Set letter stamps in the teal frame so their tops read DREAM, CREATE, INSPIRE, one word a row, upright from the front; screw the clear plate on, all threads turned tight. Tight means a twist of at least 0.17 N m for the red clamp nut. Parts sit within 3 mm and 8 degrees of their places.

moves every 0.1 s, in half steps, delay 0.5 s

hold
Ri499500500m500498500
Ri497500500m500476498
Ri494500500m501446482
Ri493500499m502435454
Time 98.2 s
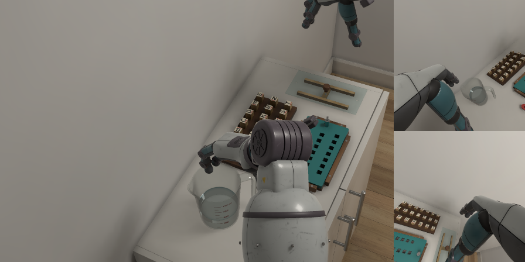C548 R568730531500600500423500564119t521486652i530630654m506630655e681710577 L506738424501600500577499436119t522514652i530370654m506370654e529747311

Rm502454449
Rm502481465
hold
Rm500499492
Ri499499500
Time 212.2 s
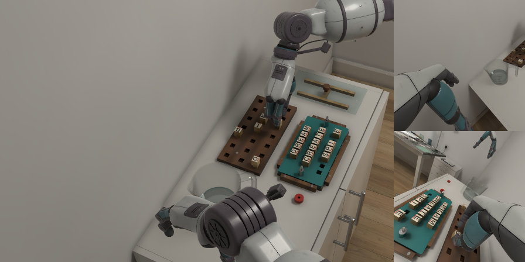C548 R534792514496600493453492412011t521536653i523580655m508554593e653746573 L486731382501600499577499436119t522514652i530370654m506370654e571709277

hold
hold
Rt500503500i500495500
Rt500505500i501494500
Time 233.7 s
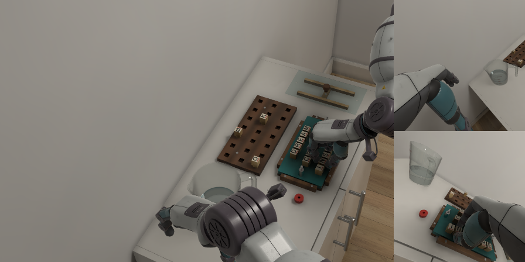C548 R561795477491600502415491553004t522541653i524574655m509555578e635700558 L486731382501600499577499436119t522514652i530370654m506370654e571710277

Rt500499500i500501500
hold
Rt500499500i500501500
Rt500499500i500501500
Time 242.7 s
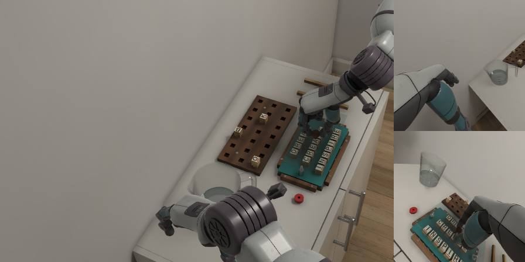C548 R557784492499600498402500522005t521540653i524576654m509556578e660708572 L486731382501600499577499436119t522514652i530370654m506370654e571709277

R498500499499506502500
R499500497501506503500
R501500498500504500500
R500502500e496490495
R500504500e496494495
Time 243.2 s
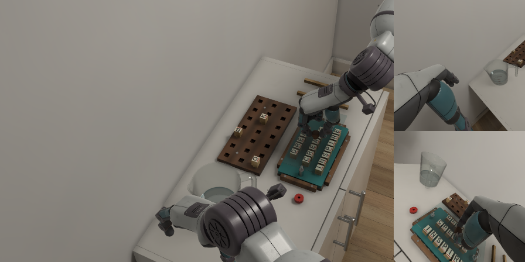C548 R557784492499600498402500522005t521540653i524576654m509556578e660708572 L486731382501600499577499436119t522514652i530370654m506370654e571709277

R500506500
R500508500
R500508500
R500508500
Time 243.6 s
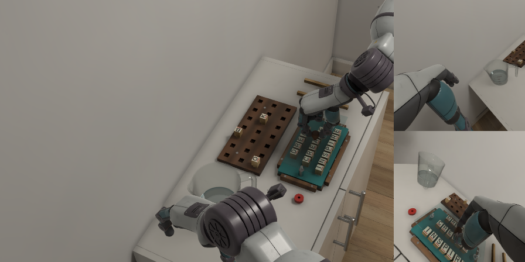C548 R557784492499600498403499525005t521540653i524576654m509556578e659708572 L486731382501600499577499436119t522514652i530370654m506370654e571709277

R500508500
R500510500
R500510500
R500510500
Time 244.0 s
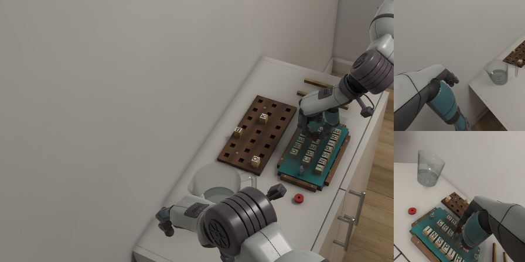C548 R557785492499600498403499525005t521540653i524576654m509556578e659708572 L486731382501600499577499436119t522514652i530370654m506370654e571710277

hold
hold
hold
R500500500t501507498i501493498
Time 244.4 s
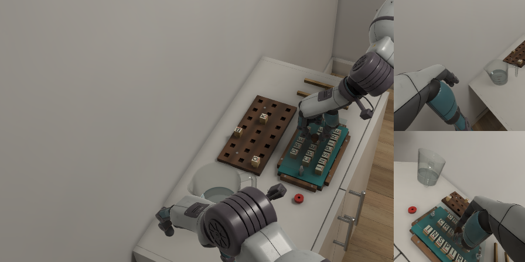C548 R557787491499600498403499525005t521540653i524576654m509556578e659710572 L486731382501600499577499436119t522514652i530370654m506370654e571710277

Rt500502500i500498500
Rt500499500i500501500
hold
Rt500499500i500501500
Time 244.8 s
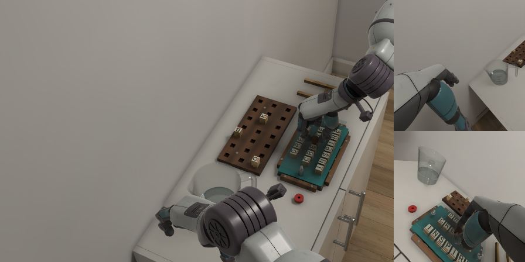C548 R557789491499600498403499525006t521540653i524576654m509556578e658711572 L486731382501600499577499436119t522514652i530370654m506370654e571710277

Ri500501500
Rt500497500i499503500
Rt500493500i499507500m500500502
Rt500493500i499507500m500498509
Rm500499510
Ri500502500m500499509
Ri500501500m500500506
R500498500m500500503
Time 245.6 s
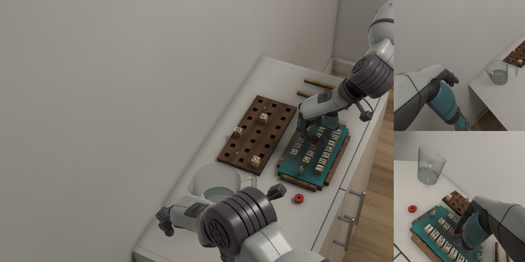C548 R557789491499600498403499525011t521536653i523579655m509556578e658711572 L486731382501600499577499436119t522514652i530370654m506370654e571710277

R500490500m500500502
R499480497
R495468485
R487462467502502501500e469468481
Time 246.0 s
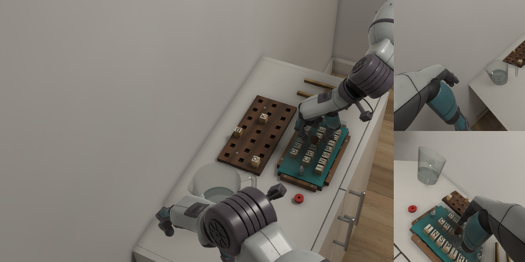C548 R557789491499600498403499525019t521531653i523586655m509554590e658711572 L486731382501600499577499436119t522514652i530370654m506370654e571710277

R478474440e436470466
R469490416502502501500e410478455
R464500406500504500500e398484445
R462500405502504501500e398486441
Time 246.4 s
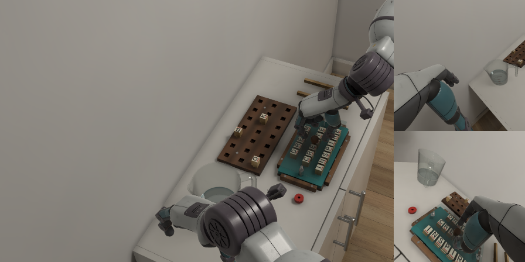C548 R557786491499600498403499525019t521530653i523586655m509554592e658710572 L486731382501600499577499436119t522514652i530370654m506370654e571710277

R465504407e403492437
R468510413501502503500e412500437
R476532432501504503500e427518451
R483554455e445530467
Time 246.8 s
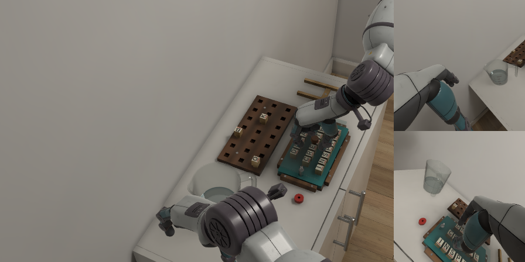C548 R551781477498600499404498527019t521530653i523586655m509554592e646704566 L486731382501600499577499436119t522514652i530370654m506370654e571709277

R492560479e466532482
R497550493
R500534500
R502522501
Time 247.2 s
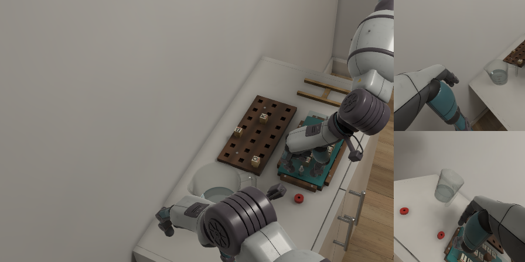C548 R544783458497600500404498529019t521530653i523586655m509554592e625702553 L486731382501600499577499436119t522514652i530370654m506370654e571709277

R502512501
R500506500
hold
hold
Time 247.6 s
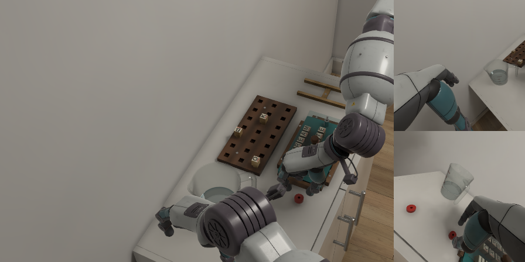C548 R542795453497600500405497530019t521530653i523586655m509554592e616709547 L486731382501600499577499436119t522514652i530370654m506370654e571710277

hold
R500504500
R500508500500502500500
R501512498
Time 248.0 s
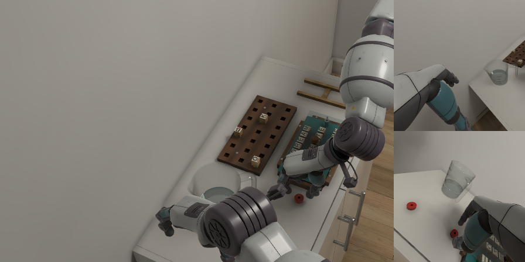C548 R542797453497600500405497530019t521530653i523586655m509554592e616711548 L486731382501600499577499436119t522514652i530370654m506370654e571710277

R501512498
R500512500
R500510500
R500512500e498500499
R500512500 Le500498500
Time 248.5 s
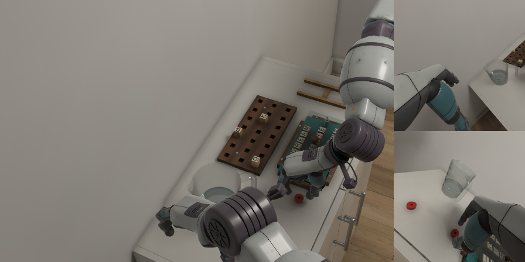C548 R542798453497600500405497531019t521530653i523586655m509554592e615712548 L486731382501600499577499436119t522514652i530370654m506370654e571710277

R500510500
R500512500
R497500501 L497500501
R500500500t501499500
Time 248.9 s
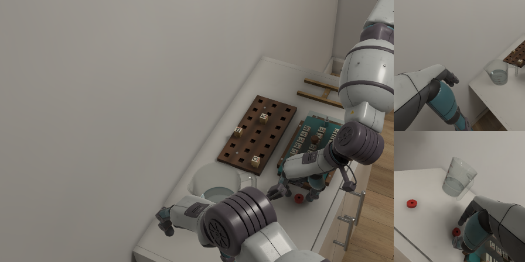C548 R542800453497600500405497531019t521530653i523586655m509554592e615714548 L486731382501600499577499436119t522514652i530370654m506370654e571710277

L500502500
hold
hold
hold
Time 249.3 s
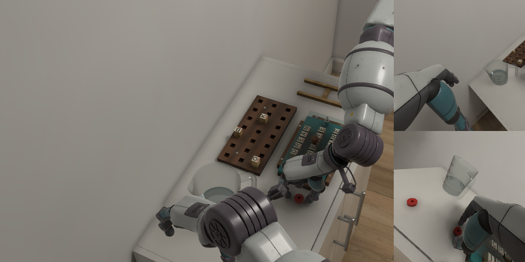C548 R542802453497600500405498531019t521530653i523586655m509554592e614714547 L486731382501600499577499436119t522514652i530370654m506370654e571710277

Rt500501501i500498500
Rt500504500i500495500
Rt500508500i501492500
Rt500510500i500495500
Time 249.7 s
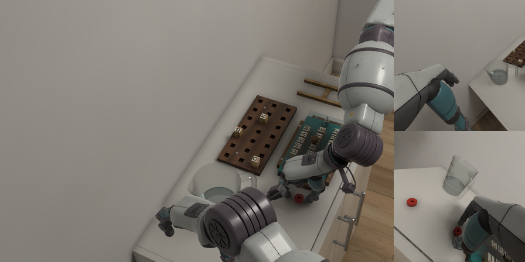C548 R542802453497600500405497531020t521530653i523586655m509554592e614715547 L486731382501600499577499436119t522514652i530370654m506370654e571710277

Rt500504500i501495500
Rt500504500i501495500
Rt500502499i500498499
Rt501506498i501496498m500500498
Rt501509497i501493497m500499496
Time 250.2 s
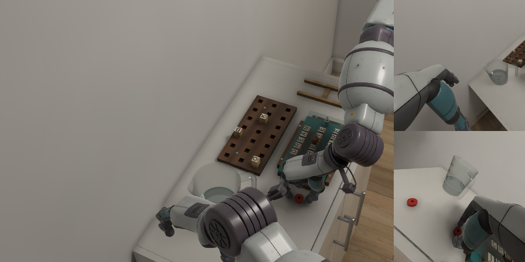C548 R542802453497600500405497531014t521533653i523581655m509554592e614715547 L486731382501600499577499436119t522514652i530370654m506370654e571710277

Rt501509498i501492498
Rm500500496
R500490500i501492498m500500496
R500478500m500500496
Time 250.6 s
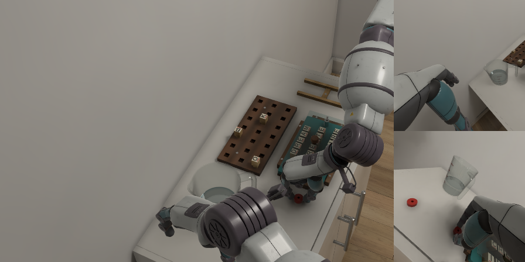C548 R542802453497600500405497531008t521537654i524578655m509554592e614714547 L486731382501600499577499436119t522514652i530370654m506370654e571710277

R502456501500502500500m500500496
R501438505500504500500e515460502 L500500500
R504420516500506500500m500500496e526446507
R506416532500508500500e541444518
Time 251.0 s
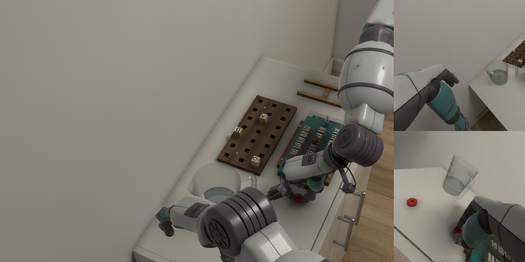C548 R542802453497600500405497531006t521539653i524578654m509553588e614715547 L486731382501600499577499436119t522514652i530370654m506370654e571710277

R509442555500508500500e551466531
R513476571500508500500m500502498e557492541
R512504566500506500500e547508538
R509520547e531514526
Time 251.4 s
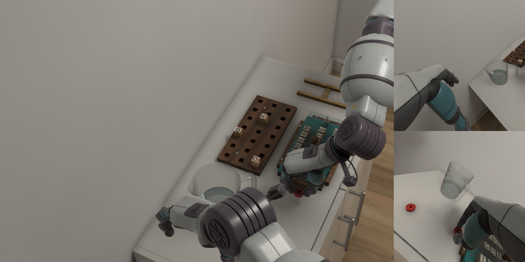C548 R543793454497600500405497532006t521539653i524578654m509554583e616710548 L486731382501600499577499436119t522514652i530370654m506370654e571709277

R503522523e513512513
R500520504
R498514499
R500508500
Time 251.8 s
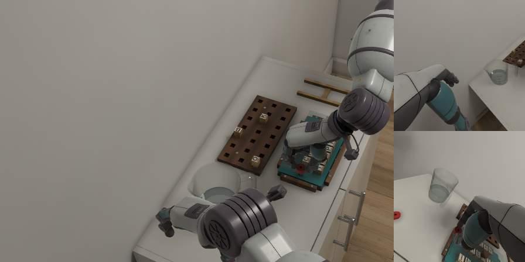C548 R544781464496600500407497538007t521539653i524578654m509554580e627702554 L486731382501600500577499436119t522514652i530370654m506370654e571709277

hold
hold
hold
hold
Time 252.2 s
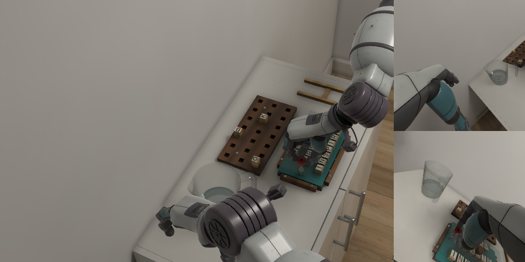C548 R546785471496600500408497539007t521539653i524578654m509555579e631705558 L486731382501600499577499436119t522514652i530370654m506370654e571710277

R500502500
R501504498499500497500
R501506498
R501506498
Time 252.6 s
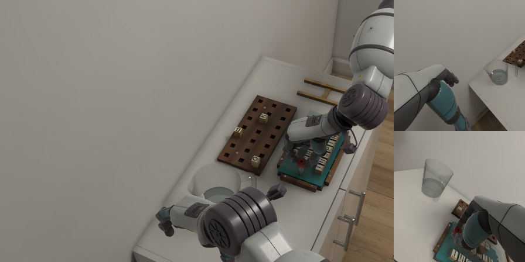C548 R546786471496600500408497539007t521539653i524578654m509555579e631706558 L486731382501600499577499436119t522514652i530370654m506370654e571710277

R500508500
R500508500
R500508500
R500508500
R500508500
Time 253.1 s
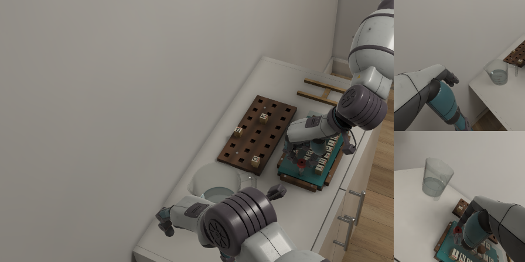C548 R546787470498600500408498539007t521539653i524578654m509555579e630706558 L486731382501600499577499436119t522514652i530370654m506370654e571710277

R500506500
R500500500
hold
hold
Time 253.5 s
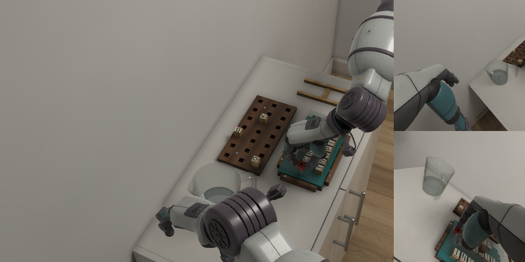C548 R546789470498600500408498539007t521539653i524578654m509555579e630707558 L486731382501600499577499436119t522514652i530370654m506370654e571710277

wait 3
Rt501509498i501491498m500500501
Rt500499500i500501500m500500502
Rt500495500i501505500m500500503
Rt495496500i504504500m500500503
Rt489500500i510500500m500500503
Rt485506500i514494500m500500503
Rt487509500i513492500
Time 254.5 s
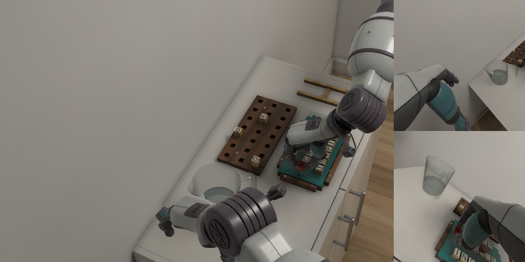C548 R546789470498600500408498539007t521539653i523578654m509555579e630708558 L486731382501600499577499436119t522514652i530370654m506370654e571710277

Rt494509500i506492500m500500502
Rt502510499i498491498
Rt509511499i494489497
Rt510506500i494492498m500500501
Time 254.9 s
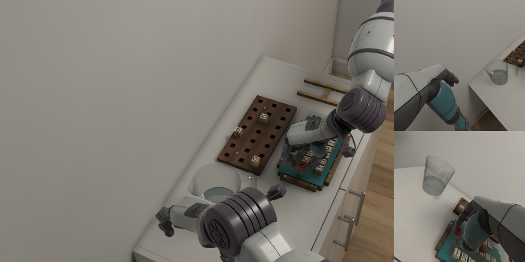C548 R546789470498600500408498539012t513536653i531581655m509555583e630708558 L486731382501600499577499436119t522514652i530370654m506370654e571710277

hold
Rt509504499i495494497
Rt510505499i495494497m500500501
Rt511505498i494494497
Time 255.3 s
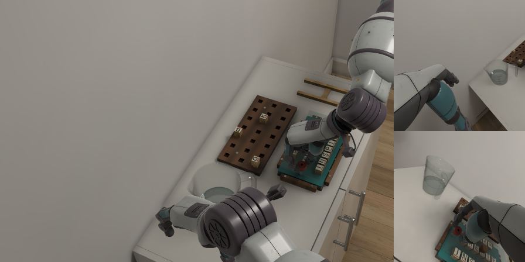C548 R546789470498600500408498539000t506547653i539571654m509555585e630708558 L486731382501600499577499436119t522514652i530370654m506370654e571710277

Rt512506498i494493497
Rt513507498i494493497
Rt512508497i495492496
Rt511510497i496491497
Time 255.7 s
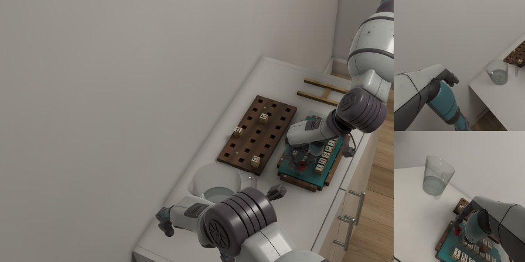C548 R546789470498600500408498539000t508545653i535572655m509555586e630708558 L486731382501600499577499436119t522514652i530370654m506370654e571710277

Rt505499500i497500500
Rt502497500i498503500
Rt501496500i500504500
Rt499497499i503503499
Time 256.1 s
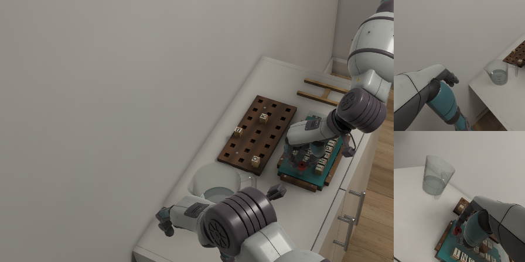C548 R546789470498600500408498539006t516540653i528577655m509555587e630708558 L486731382501600499577499436119t522514652i530370654m506370654e571710277

Rt492500500i508500500
Rt487505500i513496500
Rt485509500i513492500
Rt491509500i508492500
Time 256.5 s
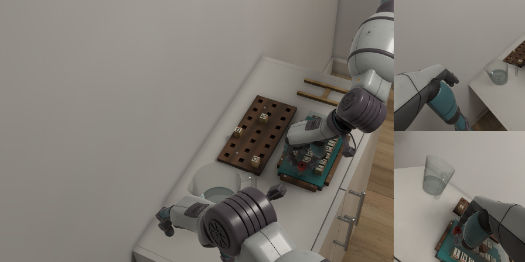C548 R546789470498600500408498539010t520536653i523579655m509555587e630708558 L486731382501600499577499436119t522514652i530370654m506370654e571710277

Rt499509499i501492499
Rt507510499i496490498
Rt509510499i494489497
Rt509505500i495492498
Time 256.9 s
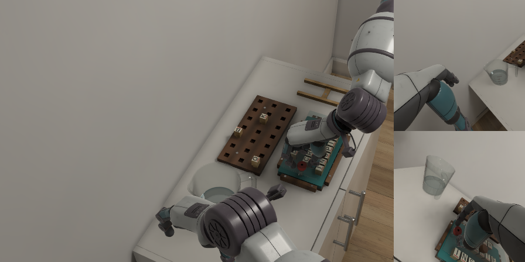C548 R546789470498600500408498539009t510537653i535579654m509555587e630708558 L486731382501600499577499436119t522514652i530370654m506370654e571710277

Rt509504500i495493498
Rt510504499i495493497
Rt511504498i494493496
Rt511505498i493493496
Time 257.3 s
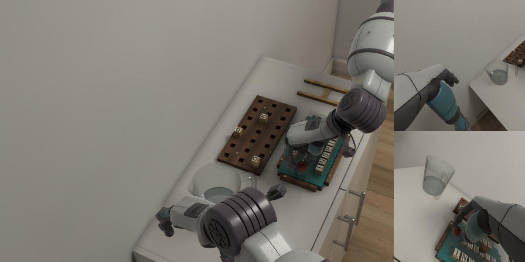C548 R546789470498600500408498539000t506547653i539571654m509555587e630708558 L486731382501600499577499436119t522514652i530370654m506370654e571710277

Rt511506498i493493497
Rt511508498i494492497
Rt510509497i495491497
Rt509510497
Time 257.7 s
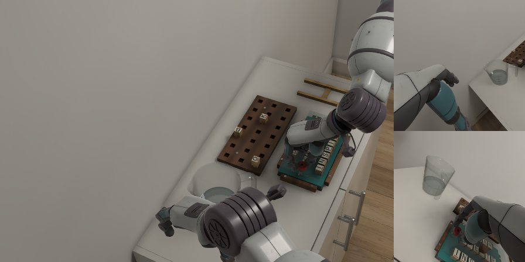C548 R546789470498600500408498539000t510545653i536573655m509555587e630708558 L486731382501600499577499436119t522514652i530370654m506370654e571710277

Rt503498500i498502500
Rt502496500i500505500
Rt500496500i501505500
Rt495498500i505502500
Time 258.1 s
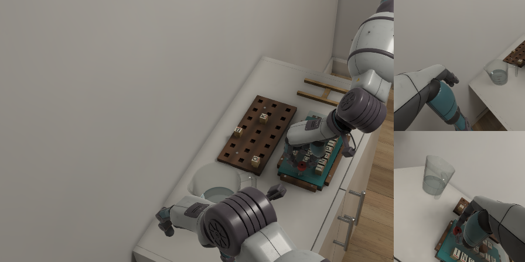C548 R546789470498600500408498539006t517540653i526577655m509555587e630708558 L486731382501600499577499436119t522514652i530370654m506370654e571710277

Rt488502500i511498500
Rt485507500i514493500
Rt488509499i512492499
Rt496509499i504492499
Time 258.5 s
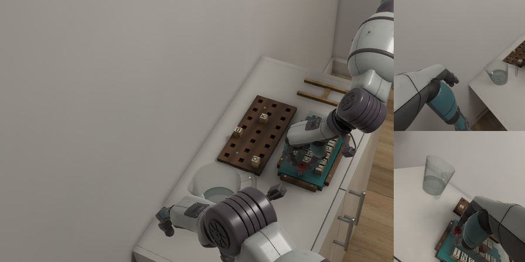C548 R546789470498600500408498539011t521536653i524580654m509555587e630708558 L486731382501600499577499436119t522514652i530370654m506370654e571710277

Rt504510499i497491498
Rt509511499i494489498
Rt509506500i495492498
Rt509505500i496493498
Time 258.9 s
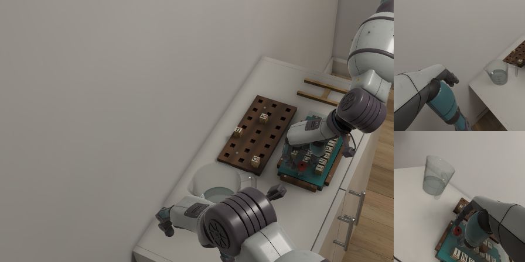C548 R546789470498600500408498539007t506539654i538577655m509555587e630708558 L486731382501600499577499436119t522514652i530370654m506370654e571710277

Rt509504499i495494497
Rt510504499i495494497
Rt511505498i494494497
Rt512506498i494494497
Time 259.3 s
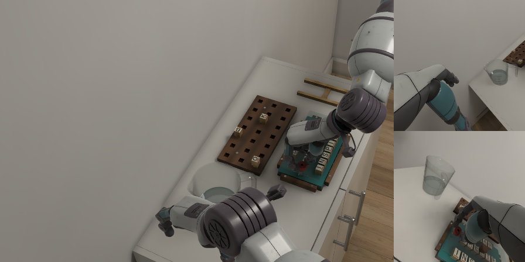C548 R546789470498600500408498539000t507547653i538570654m509555587e630708558 L486731382501600499577499436119t522514652i530370654m506370654e571710277

Rt512507498i493493497
Rt512508497i494492497
Rt510510497
Rt505499500i498501500
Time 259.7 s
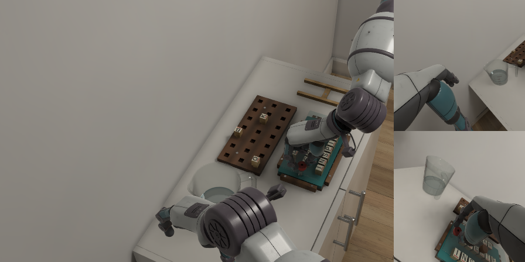C548 R546789470498600500408498539000t510544653i534573654m509555587e630708558 L486731382501600499577499436119t522514652i530370654m506370654e571710277

Rt502497500i499504500
Rt502496500i500505500
Rt498497500i503503500
Rt491501500i509500500
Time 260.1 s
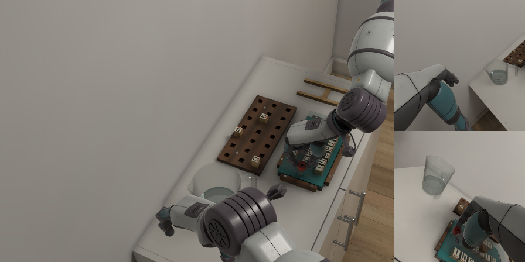C548 R546789471498600500408498539006t518539653i525577654m509555587e630708558 L486731382501600499577499436119t522514652i530370654m506370654e571710277

Rt486505500i514495500
Rt486509500i513492500
Rt493509500i507492500
Rt501510499i499491499
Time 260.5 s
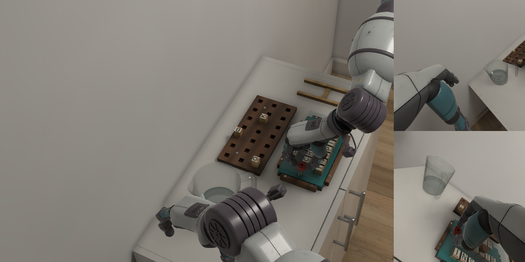C548 R546789470498600500408498539012t521535653i524581654m509555587e630708558 L486731382501600499577499436119t522514652i530370654m506370654e571710277

Rt508510499i495490498
Rt509510499i494489497
Rt509505500i495492498
Rt509504499i495493497
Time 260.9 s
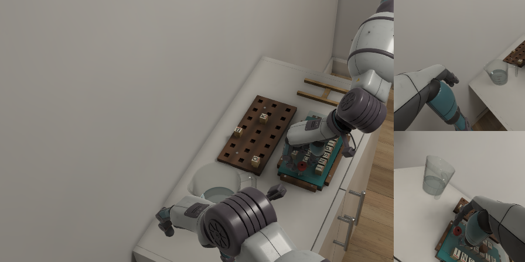C548 R546789470498600500408498539004t505541654i540575655m509555587e630708558 L486731382501600499577499436119t522514652i530370654m506370654e571710277

Rt510504499i494493497
Rt511505498i494494496
Rt512506498i494493496
Rt512507498i494493497
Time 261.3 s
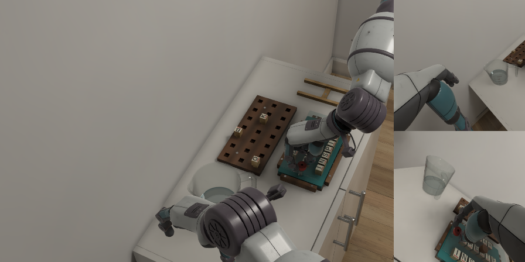C548 R546789470498600500408498539000t507547653i538571655m509555587e630708558 L486731382501600499577499436119t522514652i530370654m506370654e571710277

Rt512508497i495492497
Ri496491497
Rt509510497
Rt503498500i498503500
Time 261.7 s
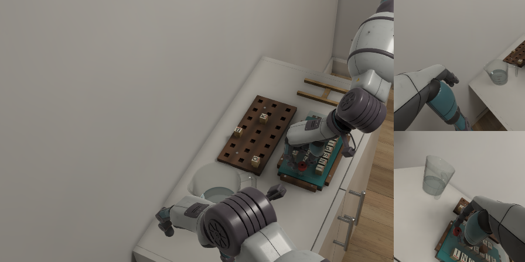C548 R546789470498600500408498539002t511543653i533575655m509555587e630708558 L486731382501600499577499436119t522514652i530370654m506370654e571710277

Rt501496500i499506500
Rt499496500i501505500
Rt494499500i507502500
Rt487504500i512496500
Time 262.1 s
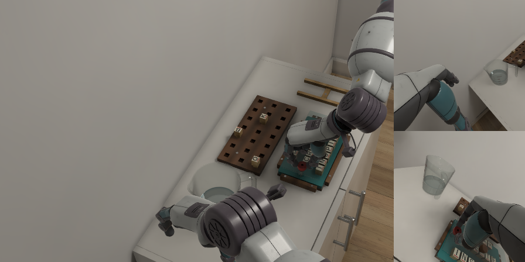C548 R546789470498600500408498539007t519539653i525577654m509555587e630708558 L486731382501600499577499436119t522514652i530370654m506370654e571710277

Rt485508500i514492500
Rt489509500i509491500
Rt498509499i502492499
Rt506510499i496491498
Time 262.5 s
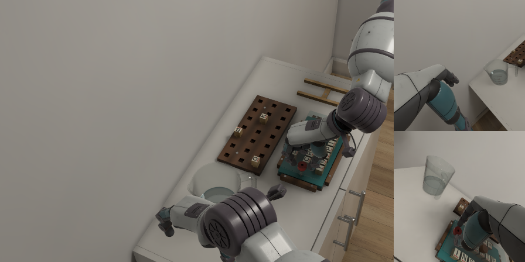C548 R546789470498600500408498539013t520535653i525582654m509555587e630708558 L486731382501600499577499436119t522514652i530370654m506370654e571710277

Rt509510499i494490497
Rt509505500i495493498
Rt509504500i496494498
Rt510504499i496494497
